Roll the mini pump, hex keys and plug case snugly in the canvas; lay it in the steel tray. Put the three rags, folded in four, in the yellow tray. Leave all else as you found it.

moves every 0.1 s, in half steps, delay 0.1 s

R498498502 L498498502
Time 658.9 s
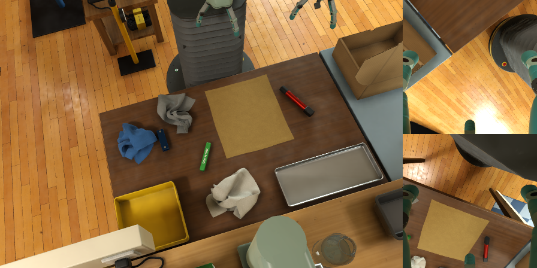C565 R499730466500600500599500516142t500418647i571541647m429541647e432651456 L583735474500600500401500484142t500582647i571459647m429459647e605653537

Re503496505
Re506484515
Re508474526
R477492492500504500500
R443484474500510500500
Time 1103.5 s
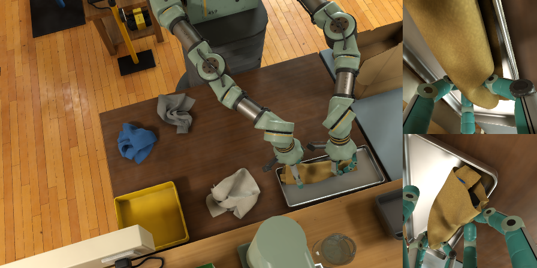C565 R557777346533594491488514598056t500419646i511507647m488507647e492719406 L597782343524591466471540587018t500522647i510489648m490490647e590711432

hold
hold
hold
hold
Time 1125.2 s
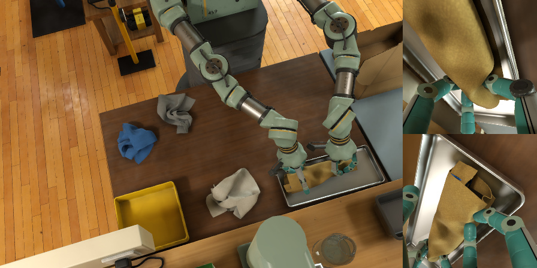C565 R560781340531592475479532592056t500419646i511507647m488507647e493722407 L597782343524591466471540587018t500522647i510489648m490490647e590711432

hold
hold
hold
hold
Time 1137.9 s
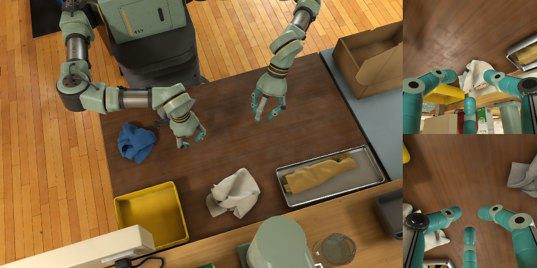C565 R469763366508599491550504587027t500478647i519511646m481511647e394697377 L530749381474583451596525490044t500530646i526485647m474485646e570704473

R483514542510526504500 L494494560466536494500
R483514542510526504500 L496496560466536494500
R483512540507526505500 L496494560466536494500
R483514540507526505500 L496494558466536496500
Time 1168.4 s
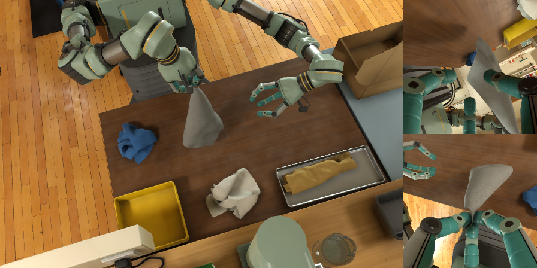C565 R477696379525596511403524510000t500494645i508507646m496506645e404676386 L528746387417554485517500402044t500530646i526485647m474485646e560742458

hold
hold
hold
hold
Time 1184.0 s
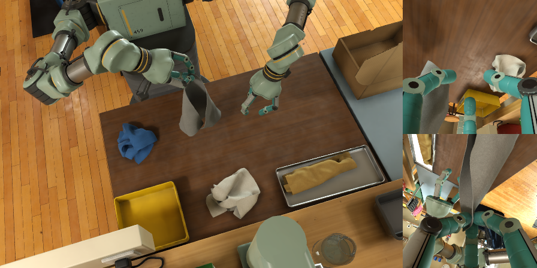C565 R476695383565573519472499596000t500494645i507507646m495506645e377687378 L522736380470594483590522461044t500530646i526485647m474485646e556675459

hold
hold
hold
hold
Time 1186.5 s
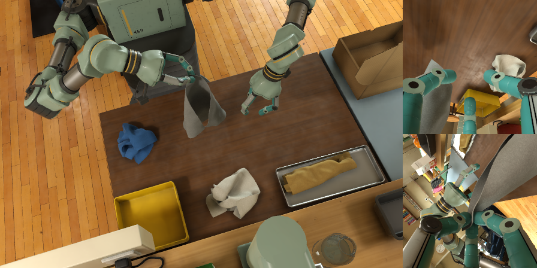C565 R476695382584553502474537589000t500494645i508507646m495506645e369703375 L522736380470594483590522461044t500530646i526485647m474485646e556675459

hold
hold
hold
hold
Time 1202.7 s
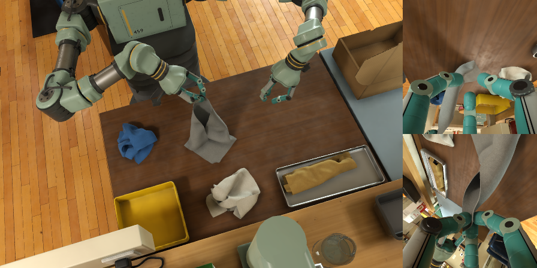C565 R480733389568571483498525597000t500494645i507507646m495506645e376707374 L536745394460590480583526450022t500520646i516491646m484491646e570708474

L476508484524456516500t500496499i495502498m505503498e493490479
L476508484524456516500t500506503i509495504m492496504
L474508484524456516500
L475508482523456518500t500504502
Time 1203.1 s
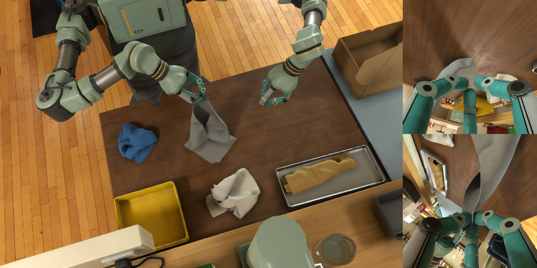C565 R480733389568571483498525597000t500494645i507507646m495506645e376707374 L533747391457588482589539475009t500515645i510494643m490494643e569707471

L477510482523456518500
L477510482523456518500
L476510484523456518500
L474510484523456518500
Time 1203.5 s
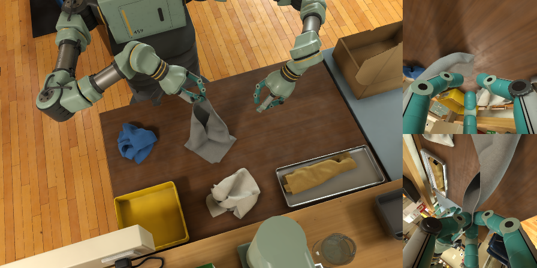C565 R480733389568571483498525597000t500494645i507507646m495506645e376707374 L530748388452586482587549502022t500519647i516491646m484491646e568706468

L476508484523456518500
L476508484524456516500
L476508484524456516500
L474510484524456516500
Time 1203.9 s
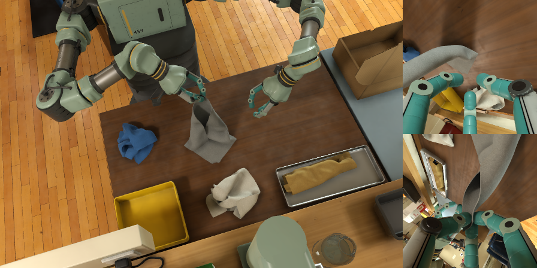C565 R480733389568571483498525597000t500494645i507507646m495506645e376707374 L526750385449584481579555528022t500519647i516491646m483491646e568707466

L472512485526458516500
L468518486530460515500
L465520488532464515500
L465522490534464516500
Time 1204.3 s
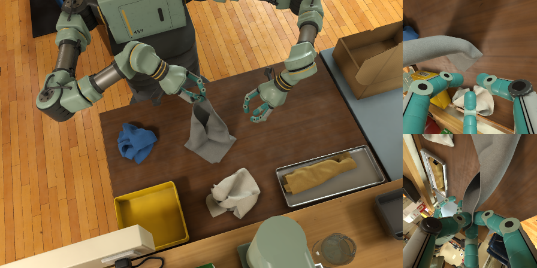C565 R480733389568571483498525597000t500494645i507507646m495506645e376707374 L522753383446582481565555552022t500519647i516491646m483491646e567707464

L463522490536466516500
L463522492536466516500e485496467
L463522492536466516500
L465520492534466516500
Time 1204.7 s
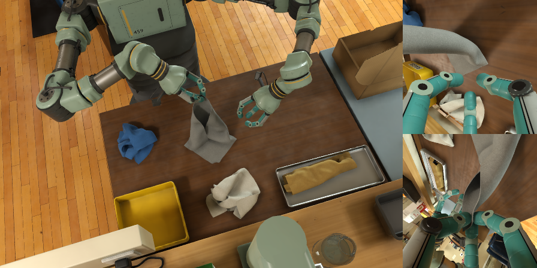C565 R480733389568571483498525597000t500494645i507507646m495506645e376707374 L517757381442580486549548573022t500519647i516491646m483491646e565707459

L465522492534466516500
L463522492536466514500
L463522490536464516500
L463522490536466514500
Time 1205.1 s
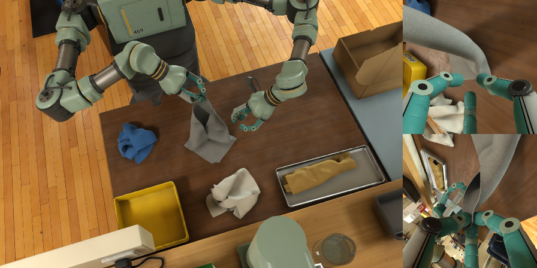C565 R480733389568571483498525597000t500494645i507507646m495506645e376707374 L512760380438578490530536588022t500519647i516491646m483491646e563707455

L465524492534466516500e487526471
L465524492534466516500e488536474
L465524492536466516500e490544478
Re500502500 L463522492536464516500e489544480
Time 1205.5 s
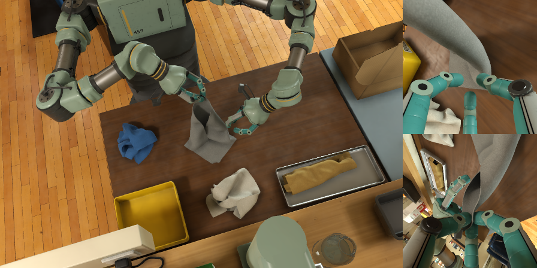C565 R480733389568571483498525597000t500494645i507507646m495506645e376707374 L506764378433574492511520597022t500519647i516491646m483491646e561710451

L463522492536464516500e489544482
L463522492534466516500e489548484
L463522492534466516500e488548486
L463524492534466516500e487548484
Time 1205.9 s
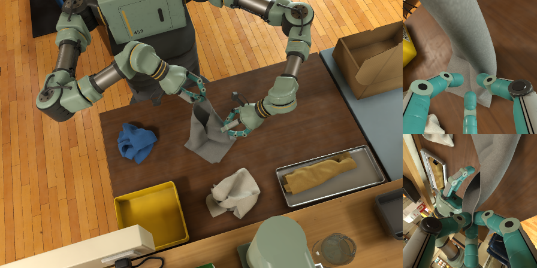C565 R480733389568571483498525597000t500494645i507507646m495506645e376707374 L501768377428569493491501600022t500519647i516491646m483491646e560716449

L465524492536466514500e486544486
L466524494534466514500e488542488
L474516496525476510500e489534490
hold
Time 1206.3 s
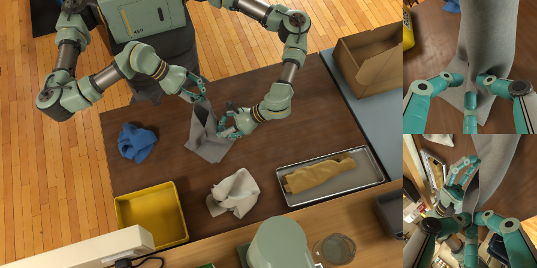C565 R480733389568571483498525597000t500494645i507507646m495506645e376706374 L495772375424565493475481595022t500519647i516491646m483491646e558723447

L492500501506494503500
hold
hold
hold
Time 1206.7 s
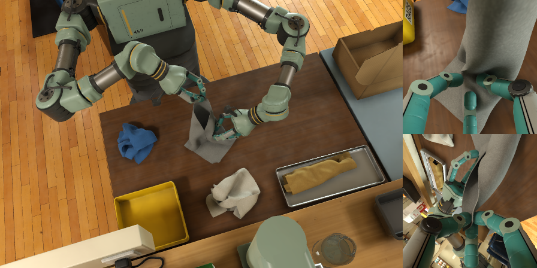C565 R480733389568571483498525597000t500494645i507507646m495506645e376706374 L494773375423563492469474592022t500519647i516491646m483491646e558725447

L498498502
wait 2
R495500505 L504488503
R494502511 L510480502
R491504515 L518472503e502500502
R491506517 L520468503e502502502
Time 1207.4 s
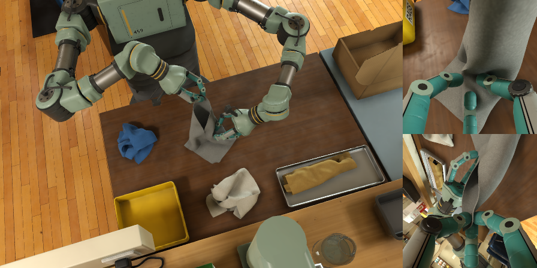C565 R480733389568571483498525597000t500494645i507507646m495506645e376706374 L494772375423563492469474592022t500519647i516491646m483491646e558725447

R491506517 L520468503
R493506517 L520468503
R493506517 L520468503
R491506517 L522468504
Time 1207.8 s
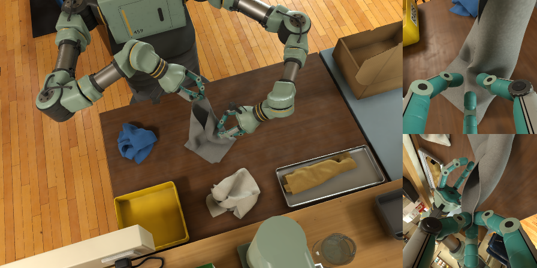C565 R479734391568571483498525597000t500494645i507507646m495506645e376707374 L498768375423563492469474592022t500519647i516491646m483491646e559724449

R491506517 L522466504
R491506517 L520468503
R490510523 L514476502
R487514526
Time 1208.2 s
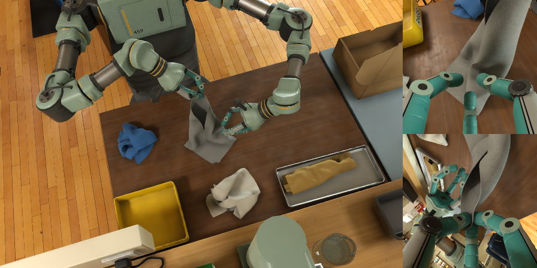C565 R479736394568571483498525597000t500494645i507507646m495506645e376707374 L501763375423563492469474592022t500519647i516491646m483491646e560722450

R487516530
R486518532
R486518532
R486520534
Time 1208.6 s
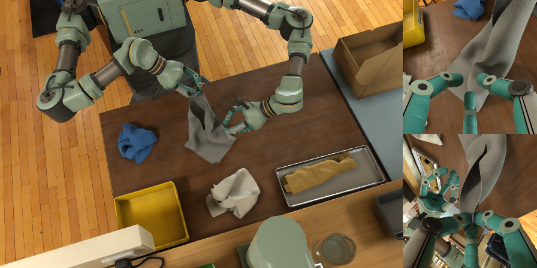C565 R477738398568571483498525597000t500494645i507507646m495506645e376708374 L503762375423563492469474592022t500519647i516491646m483491646e560721450

R486520532
R486520532
R486518532
R486516532
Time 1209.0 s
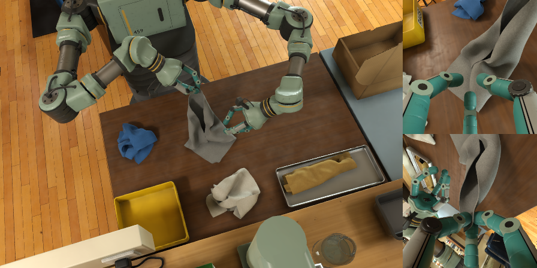C565 R475742402569571483498526597000t500494645i507507646m495506645e377709374 L503762375423563492469474592022t500519647i516491646m483491646e560721450

R490512525
hold
hold
hold
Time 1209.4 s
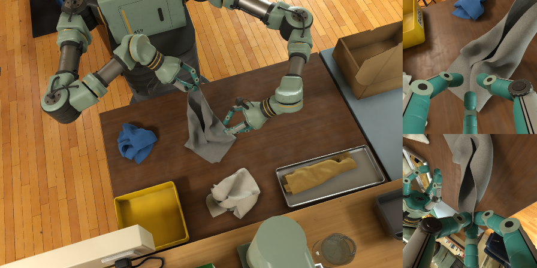C565 R474744406569571483498525597000t500494645i507507646m495506645e379710374 L503762375423563492469474592022t500519647i516491646m483491646e560721450

hold
L496494499493512495500t500505500i504498500m496497500
L497492495484522489500t500513500i511493500m489493500
L495490493476532486500t500520500i518490500m483489500
L495490491474536484500
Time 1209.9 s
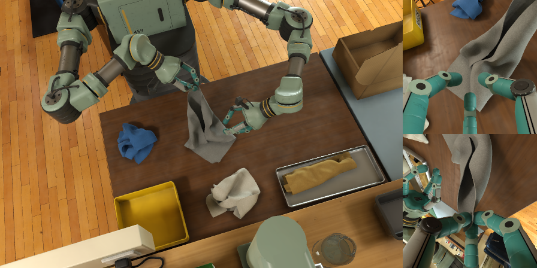C565 R474744406568571483498525597000t500494645i507507646m495506645e379710374 L502762375424564493473477594030t500524647i520489646m480489646e560721449

L495492493472538483500
L495492493473540481500m496498500
L495492493473540481500i501499500
L493490493473540481500
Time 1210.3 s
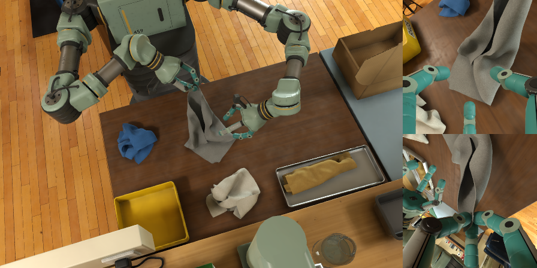C565 R474744406568571483498525597000t500494645i507507646m495506645e379710374 L502761374429570498491493599063t500540647i534480646m466480646e557720445

L495490493472538483500
L493490493474538484500
L495490493474538484500
L495492493475538482500
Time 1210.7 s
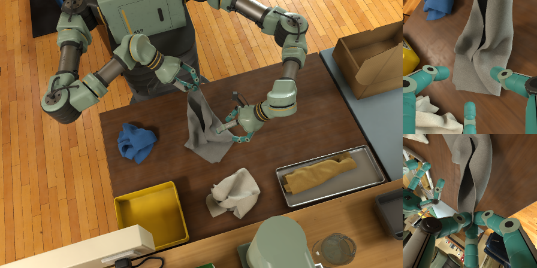C565 R474744406568571483498525597000t500494645i507507646m495506645e379710374 L502760372435576502512507599063t500540647i534480646m466480646e554719441

L495492493473538481500
L495492493473538481500
L493490495472538483500
L493490495472540483500
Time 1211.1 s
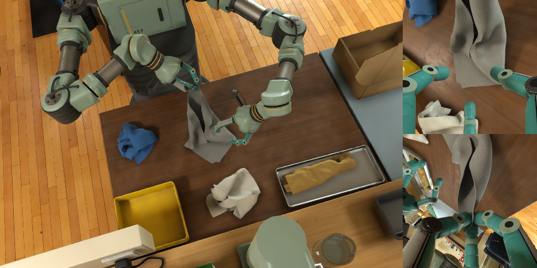C565 R474744406568571483498525597000t500494645i507507646m495506645e379710374 L502759371443582503532519593063t500540647i534480646m466480646e552717438

L493490495472540483500
L495490493472538483500
L495492493473538481500
L495492495475538482500
